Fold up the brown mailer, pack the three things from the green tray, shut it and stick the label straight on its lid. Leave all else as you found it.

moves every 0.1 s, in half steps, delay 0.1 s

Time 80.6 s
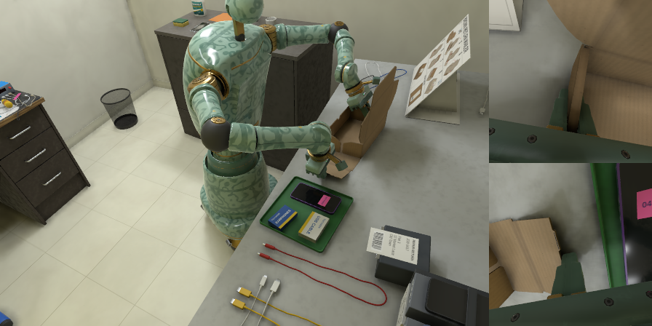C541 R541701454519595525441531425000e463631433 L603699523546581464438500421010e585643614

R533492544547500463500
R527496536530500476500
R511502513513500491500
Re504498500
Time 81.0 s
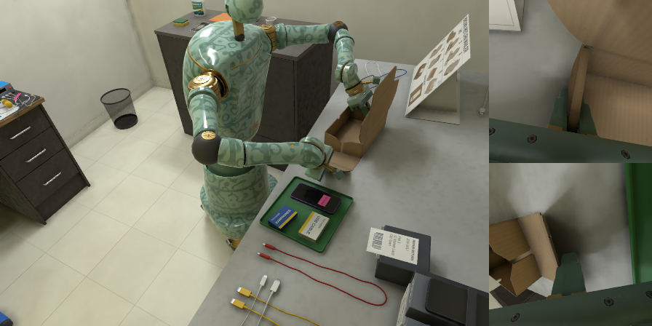C541 R546700460538580547450561438000e455640431 L603699524546581464438500421010e585643614

hold
hold
R509482513511498491500
R513458519521498483500
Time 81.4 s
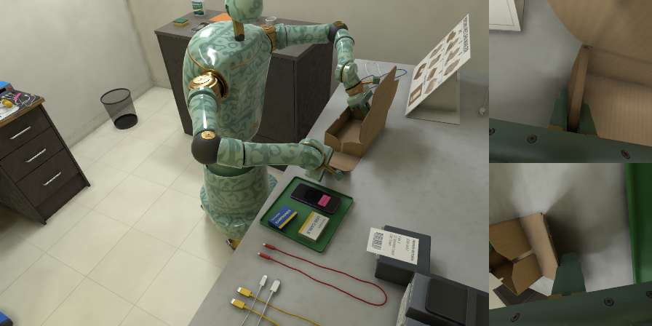C541 R546699460539578549452563439000e455640431 L603699524546581464438500421010e585643614

R516446523519500485500
R522440530513500491500
R531442540503504492500
R533454542492510493540
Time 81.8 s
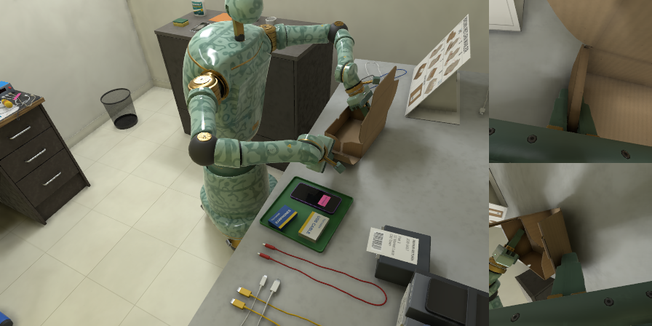C541 R550688465546568557458573447000e453641431 L603699524546581464438500422010e585643615

R522482528489514491540
R513512517489516491540
R522512528487516491537
R537502549487516491520
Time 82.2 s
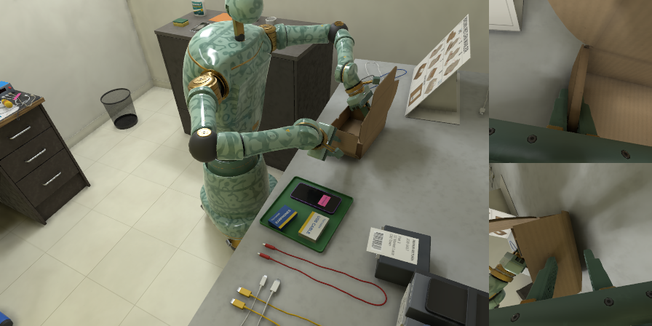C541 R554685470556569545456572446055e453638431 L603699523546581464438500422010e585643614

R548502560487516489500
R548510562485516491500e567470515
R539516549470512506500
R530516532450510522500
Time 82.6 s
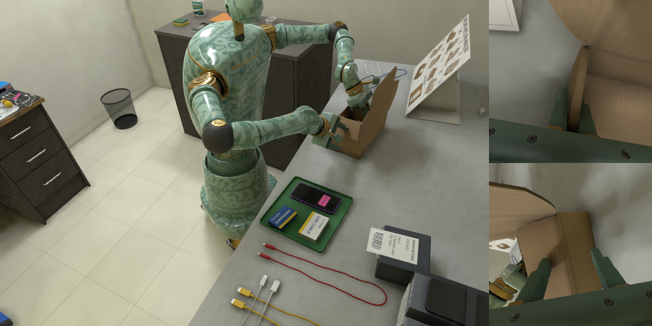C541 R564686483566569530455568443060e464633433 L603699523546581464438500422010e585643614

R523518514441506534500
R518520501443502538497e607424574
R512524495447500540500e602434586
R509526491451502539500e588448587
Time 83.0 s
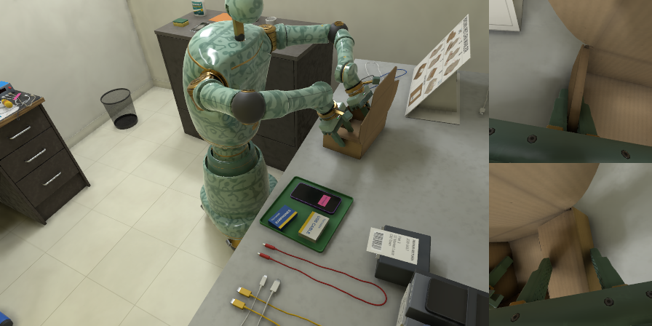C541 R569689486547588497441529424057e486619444 L603699523546581464438500422010e585643614

R503524486464502527500
R499522480477500514490
R496522478488500505500
R496524478494500502485
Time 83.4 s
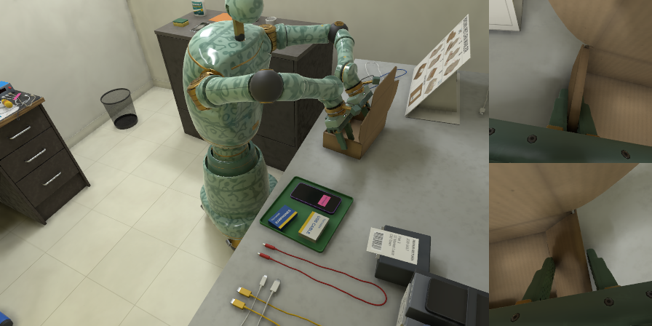C541 R569694483532592476438501421047e499612457 L603699523546581464438500422010e585643614

R497522480496500498500
R497520482494500494489
R497512486493502491500
R495512484492502495490
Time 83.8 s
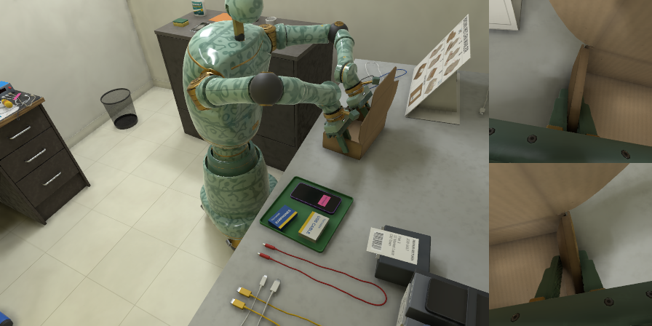C541 R569697480536589474439501421025e499614457 L603699523546581463438500422010e585643614

R493510483496502500490
R495506486496502502490
R497504488496502504490
R499502492498500504492
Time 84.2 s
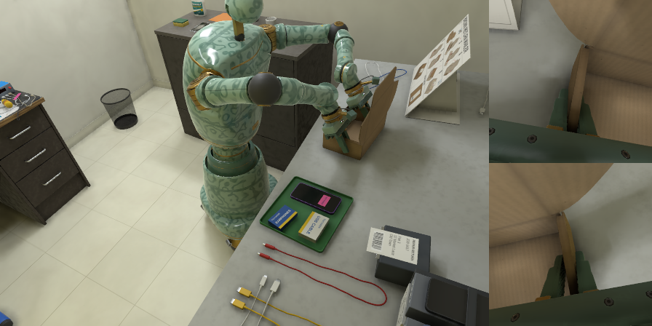C541 R568697479538588472438501421014e498614456 L603699523546581464438500421010e585643614

R500500494498500502500
R502500496498500502497
hold
R500500498500500500497
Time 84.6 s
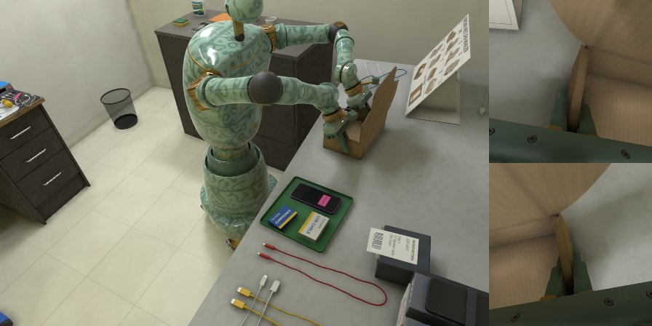C541 R568697478537588471438500421009e498613456 L603699523546581464439500421010e585643614

hold
R502504496498500496500
R504508494494500494500
R507516492488500495500
R507528490482500497507
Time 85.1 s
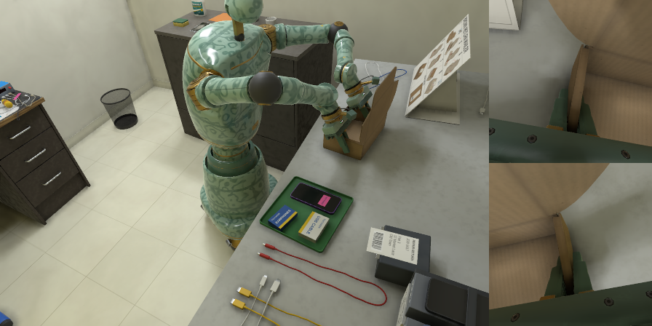C541 R569697478539587469438499421009e498613456 L603699523546581464439500421010e585643614

R507538488486500499500
R505542490490502505500
R505540490
hold
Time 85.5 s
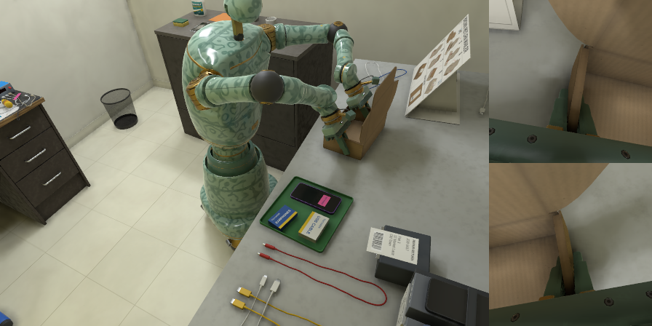C541 R569698478539586466439496421010e500614458 L603699523547581464439500421010e585644613

R507536488
R507536488
hold
R507536488488502497500
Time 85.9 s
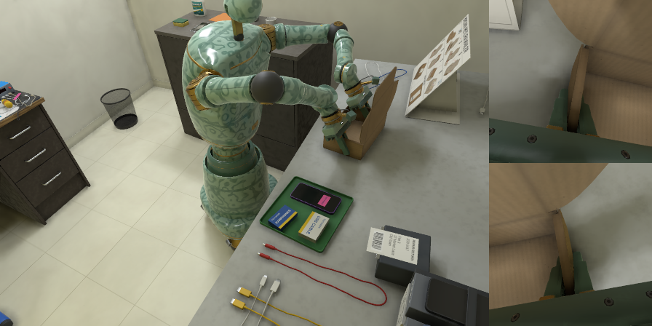C541 R569699478538586466439496421010e500614458 L603699523547581464439500421010e585644613

hold
hold
R504516494494500500512 L502504500500500498513
R502496500500500500500 L500494500
